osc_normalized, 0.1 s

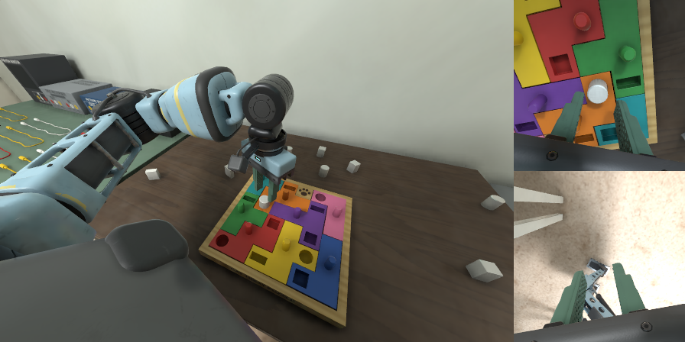R 169 -505 110, 1 1 -100, -79 -62 -1, 33. L 449 220 74, 0 0 -100, 17 99 0, 37. Base. Head 40 40. Camera 221 54 375, 58 49 -65, 64 -77 0

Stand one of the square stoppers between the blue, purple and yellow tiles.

[0.000, 0.000, 0.000, 0.000, 0.000, 0.000, 0.40, 0.083, 0.055, 0.036, 0.000, -0.001, -0.051, 0.32, 0.000, 0.000, 0.000, 0.000, 0.000]
